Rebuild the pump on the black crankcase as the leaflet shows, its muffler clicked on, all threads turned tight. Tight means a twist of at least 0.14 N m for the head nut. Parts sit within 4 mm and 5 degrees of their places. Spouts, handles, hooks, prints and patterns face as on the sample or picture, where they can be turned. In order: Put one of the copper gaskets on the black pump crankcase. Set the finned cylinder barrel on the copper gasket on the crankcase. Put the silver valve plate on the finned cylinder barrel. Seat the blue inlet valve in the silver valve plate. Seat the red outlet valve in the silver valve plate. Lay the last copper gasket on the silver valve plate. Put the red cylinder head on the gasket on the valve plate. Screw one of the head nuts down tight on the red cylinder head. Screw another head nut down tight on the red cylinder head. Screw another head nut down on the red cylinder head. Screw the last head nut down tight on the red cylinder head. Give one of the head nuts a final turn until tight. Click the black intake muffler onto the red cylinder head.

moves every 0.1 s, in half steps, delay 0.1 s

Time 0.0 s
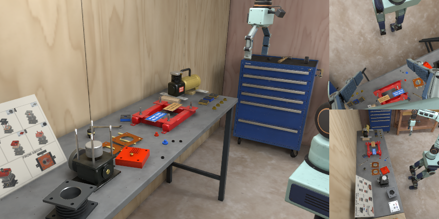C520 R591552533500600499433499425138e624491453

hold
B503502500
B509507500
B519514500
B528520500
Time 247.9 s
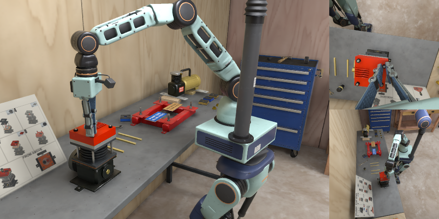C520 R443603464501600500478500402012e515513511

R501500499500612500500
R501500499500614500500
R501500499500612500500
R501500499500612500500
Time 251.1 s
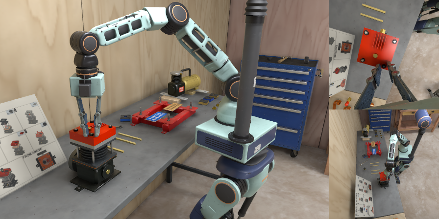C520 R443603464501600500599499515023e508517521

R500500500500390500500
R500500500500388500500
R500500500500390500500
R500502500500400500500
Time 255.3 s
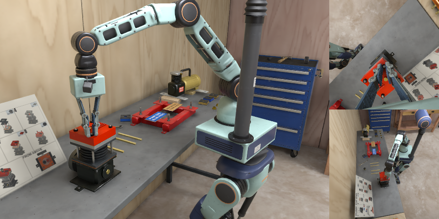C520 R443604464501600499406501466012e517512506

R500494497500598500500
R500494497500588500500
R500494497500576500500
R500494497500568500500
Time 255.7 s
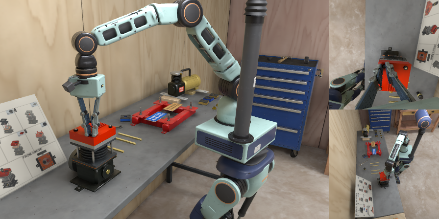C520 R443604464501600499403501525012e519512503

R500494497500556500500
R500494497501544501500
R500494497501526501500
hold
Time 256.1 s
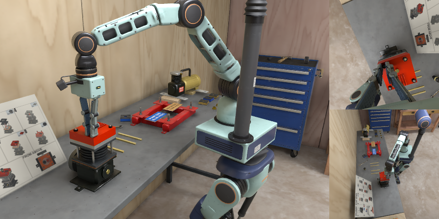C520 R443604464501600500419501559012e520512501

hold
R499494499499500501500
R499494499499500501511
R499494499499498501500
R499494499499490501500
R499494499500464500500
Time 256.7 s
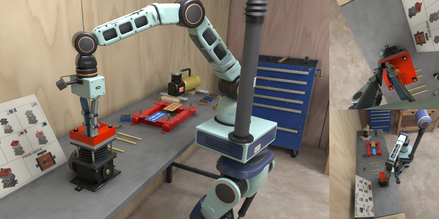C520 R443604464501600500419501559012e520511500

R499494499500434500500
R501498501500414500500
R500504503500404500500
R500502500500400500500
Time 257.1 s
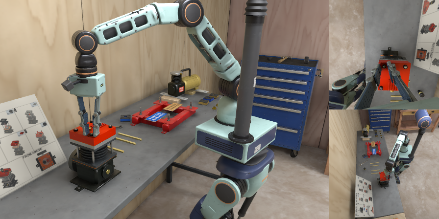C520 R443603464501600500401501513023e519511502

R500502500500398500500
R501500501500398500500
R501500501500400500500
R500500500500398500500
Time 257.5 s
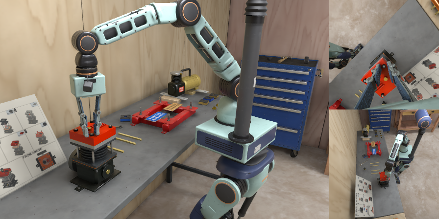C520 R443603464500600500419500441023e517512506

R500502500500400500500
R500500500500408500500
R500500500500422500500
R500500500500452500500
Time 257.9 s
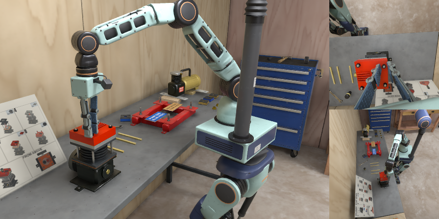C520 R443603464500600499477500403023e515512510

R500500500501484499477
R500500500501500499500
R500500500500506500500
hold
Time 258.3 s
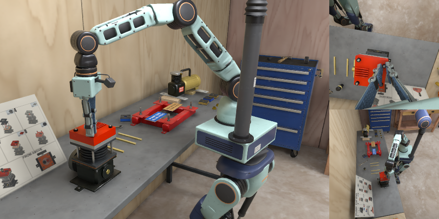C520 R443603464501600500489500401012e515513511

hold
hold
hold
hold
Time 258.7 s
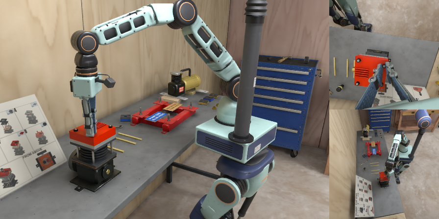C520 R443603464501600500489500401012e515513511

hold
R500502497
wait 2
R500502497500510500500
R501502499500522500500
R501502499500530500500
R500502497500532500500
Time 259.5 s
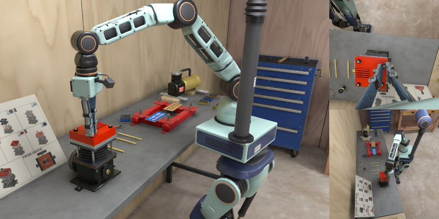C520 R443603464501600500479500402012e515512510

R500502497500530500500
R500502497499526499500
R500502497499516499500
hold
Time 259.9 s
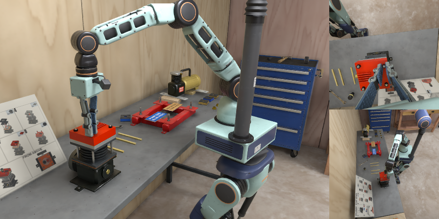C520 R443603464501600500462500407012e515512509

R500502497500504500500
hold
hold
R501502499500512500500
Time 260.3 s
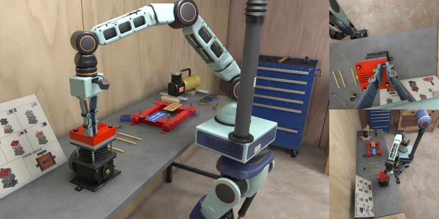C520 R443603464501600500460500408012e515512509

R501502499499520501500
R500502497500524500500
R500502497500524500500
R500502497500516500500
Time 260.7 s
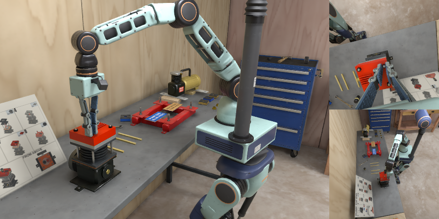C520 R443603464501600500451500413012e516512509

hold
hold
R500502497499504499511
hold
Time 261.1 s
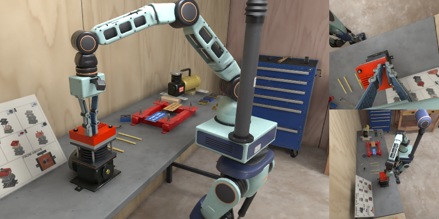C520 R443603464501600500446501416011e516512508

R500508500500502500500
hold
hold
hold
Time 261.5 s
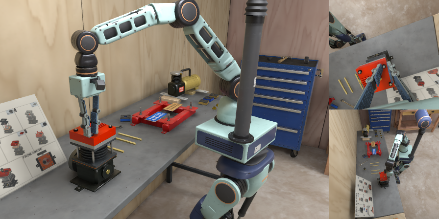C520 R443603464501600500444500417022e516512508

R494490503
R485478508500502500500
R463480522500506500500
R444492534500510500500
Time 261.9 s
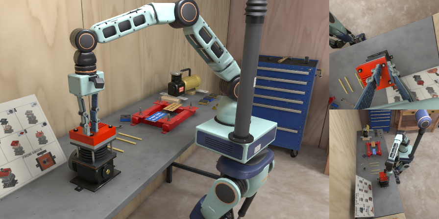C520 R441600465501600500443500418023e515513508

R442502537501512501500
R449502530500510503500
R465506521500506503500
R478512514500504500500
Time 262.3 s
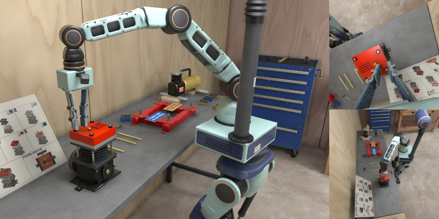C520 R431600471500600500438500422023e509518509

R488518508
R496516501
R500510500
hold
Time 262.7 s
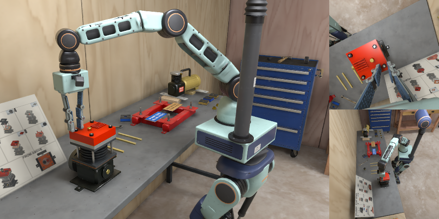C520 R428603473501600500436500423023e507521509

hold
R500500500501500501477
hold
hold
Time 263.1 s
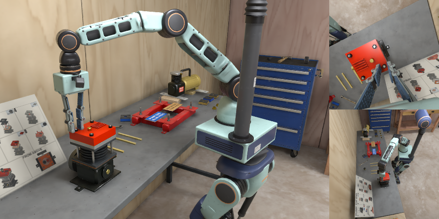C520 R428603473500600500436500423022e507521509

hold
hold
hold
hold
